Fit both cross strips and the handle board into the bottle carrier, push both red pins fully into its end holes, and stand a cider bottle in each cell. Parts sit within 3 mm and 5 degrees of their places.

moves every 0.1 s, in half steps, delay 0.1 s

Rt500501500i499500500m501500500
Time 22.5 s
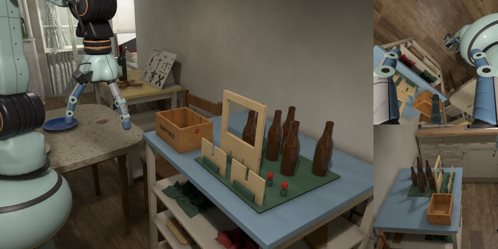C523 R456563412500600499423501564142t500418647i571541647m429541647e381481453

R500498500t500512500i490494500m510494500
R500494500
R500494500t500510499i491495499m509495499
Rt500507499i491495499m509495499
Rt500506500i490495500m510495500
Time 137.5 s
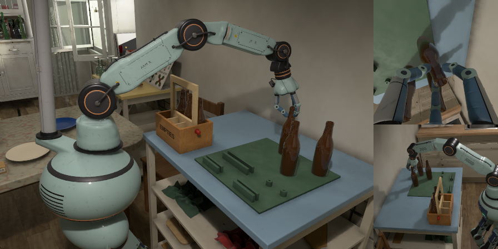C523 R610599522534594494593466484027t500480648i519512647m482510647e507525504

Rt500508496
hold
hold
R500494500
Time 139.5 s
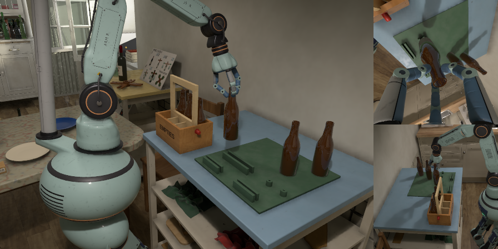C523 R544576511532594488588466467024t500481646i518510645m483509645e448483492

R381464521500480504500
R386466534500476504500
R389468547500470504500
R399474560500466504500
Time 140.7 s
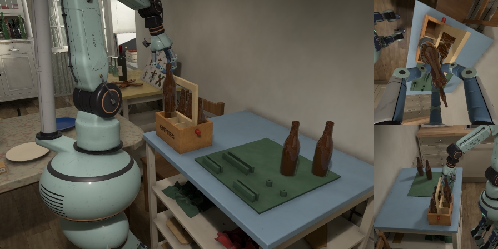C523 R484564553527596510587471540024t500481646i518510645m483509645e428481473

R490518551503476503500
R496516529501486503500
R499512513
R498510504
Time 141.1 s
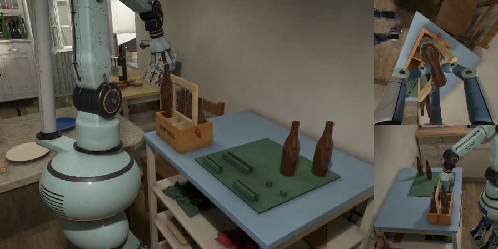C523 R481568564523596515579473554024t500481646i518510645m483509645e433481480

R500506500
R500502500
R500500500
R500500500
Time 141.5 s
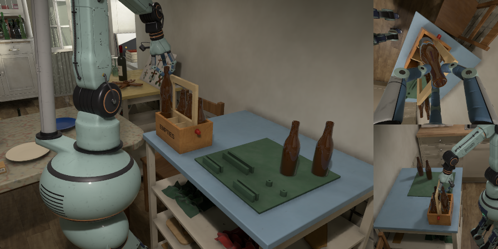C523 R481570565522596515579473555024t500481646i518510645m483509645e433481481

Rm513495494
hold
hold
R500500500501498498500
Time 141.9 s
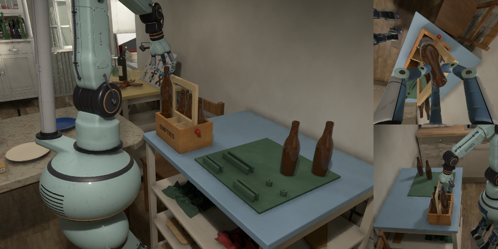C523 R481570565522596515579473555024t500481646i518510645m483509645e433481481

R502504501
R502508501502500496500
R502514501
R502520501502500496500
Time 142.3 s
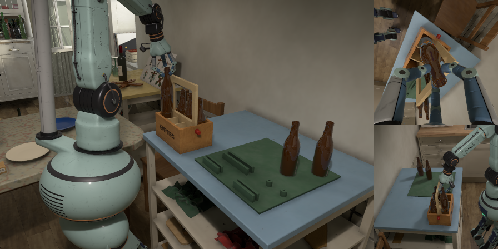C523 R482571565524596516578471555024t500481646i518510645m483509645e433481481

R502526501
R500532500
R500540500
R500548500
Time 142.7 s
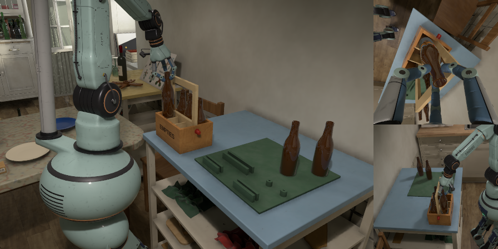C523 R482577565525595517578470555024t500481646i518510645m483509645e434481483

R500554500
R500556500
R500556500
R498550499
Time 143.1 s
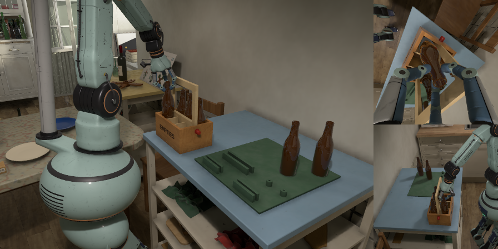C523 R482589565525595517578470555024t500481646i518510645m483509645e437481489

R498542499
R498528499
R500518500
R501510498
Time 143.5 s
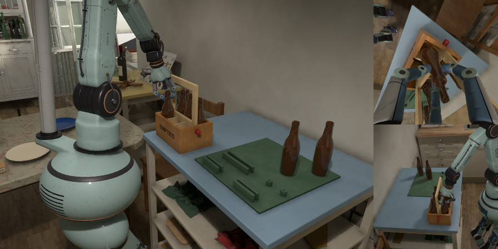C523 R482598565525595517578470555024t500481646i518510645m483509645e439482495

R501506498t500508497i489493495m510497496
Rt500503499i496498499m503499499
Rt500499500i501500500m499500500
R500502500t500497500i503501500m497501500
Rt500495500i504502500m496502500
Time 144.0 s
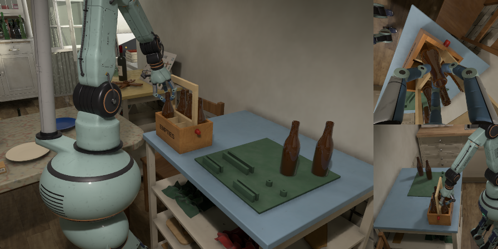C523 R482600565525595517578469555026t500480646i519511646m482510646e440482496

Rt500492500i505503500m494503500
Rt500494501m496503501
Ri502501501m497502501
hold
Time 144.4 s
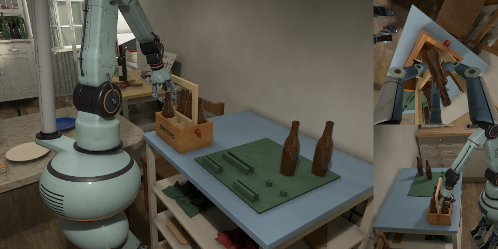C523 R482600565525595517578470555038t500473646i524514646m477513646e440483496

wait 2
R498490499
R496480498
R495466498
R496452494t500496500i503502500m496503500
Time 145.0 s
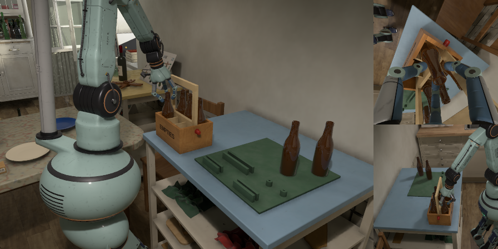C523 R482598565525595517578469555040t500472647i525514647m476514646e439482494

R503440484500502500500
R511434470m497502500
R524432447498502499500
R537432427498504499500
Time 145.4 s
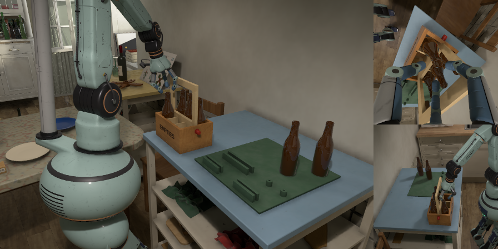C523 R482585561526595517578469554047t500468647i527516647m472516646e434481484

R553438416498504499500
R566448416498506499500
R577462421498508499500
R589474424498510499500
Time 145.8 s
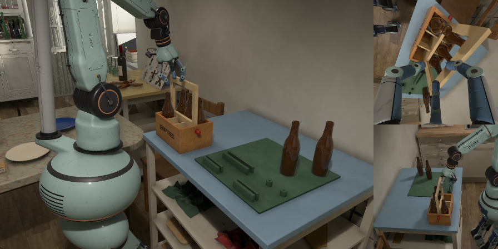C523 R493572544526595516580469552048t500468647i528516647m472516646e424481473

R597488430496512498500
R605498433496512498500
R609508439496516498500
R609516444497520497500
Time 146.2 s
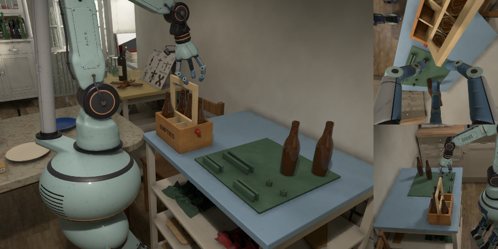C523 R514568528527595513583470546048t500468647i528516647m472516646e424481481

R610522446500522496500
R610524446500524496500
R612526445499528497500
R611528449499530497500
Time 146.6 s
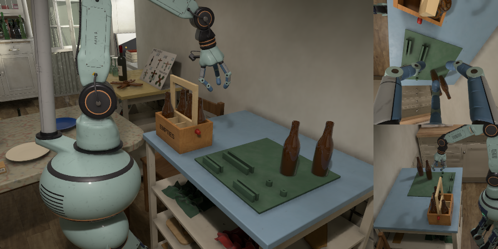C523 R537572516530595509589469533048t500468647i528516647m472516646e441482489

R612528447499532497500
R609526448500534496500
R610526446500538496500
R611524445500542496500
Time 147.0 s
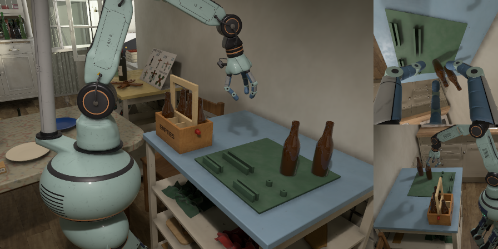C523 R561577505532595502594468511048t500468647i528516647m472516646e461487492

R611522445500542496500
R606522445500542496500
R600522444500542496500
R592522447499538497500
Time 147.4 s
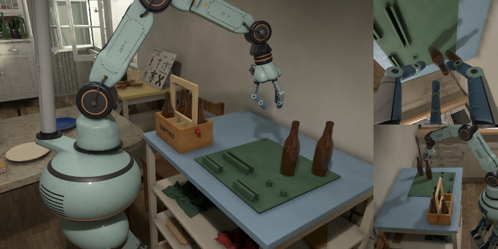C523 R585581492532594493593467481048t500468647i528516647m472516646e482497491

R569522459499530497500
R544522476499518497500
R520516489499510497500
R506510496
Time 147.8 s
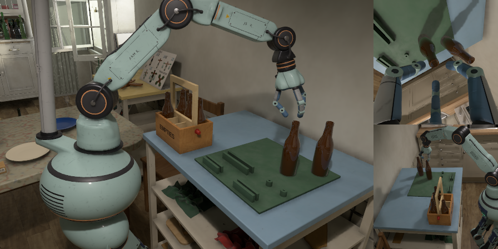C523 R600585484530594486586467461048t500468647i528516647m472516646e496508489

R500504500501500498500
R500502500
hold
hold
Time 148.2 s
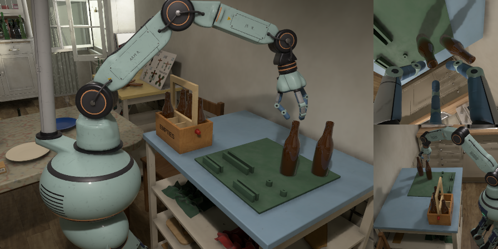C523 R601586483531594486585466460048t500468647i528516647m472516646e497509489

R500506500
R500514500
R500528500
R500536500
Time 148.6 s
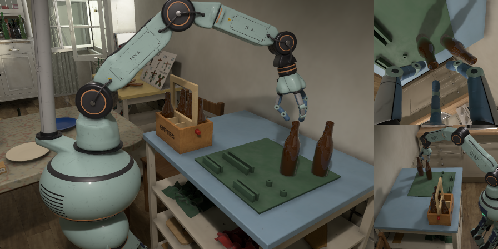C523 R601589483531594485585466460048t500468647i528516647m472516646e497509489

R500540500
R498540499
R498532499
R500518500
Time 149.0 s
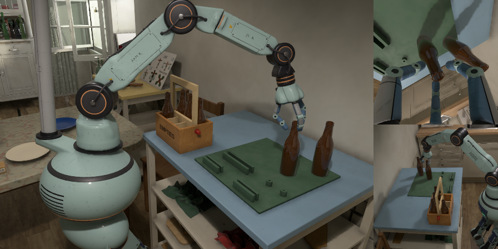C523 R601597483531594485585466460048t500468647i528516647m472516646e499511489

hold
hold
Rt500506500i494497500m505497500
R500500500t500512500i489494500m510494500
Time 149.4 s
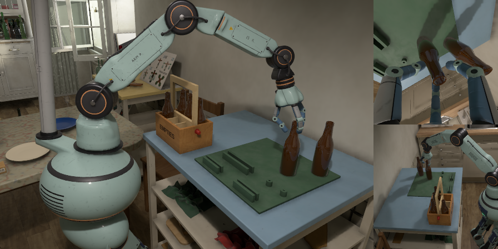C523 R601599483531594486585466460048t500468647i528516647m472516646e499511489

Rt500512500i489493500m510494500
Rt500512500i489493500m511494500
Rt500501500i498499499m502499500
Rt500505497i492495495m505497497
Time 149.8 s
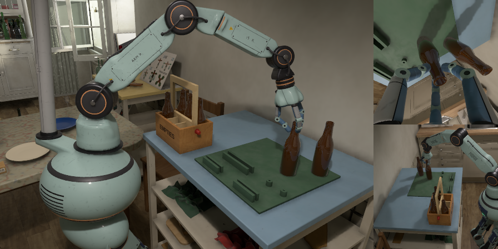C523 R601599483531594486585466460026t500480648i518511649m482511647e499511489

Rt500508495i487492492m510494494
Rt500509495
Ri489493494
Rm509496495
Rt500508497
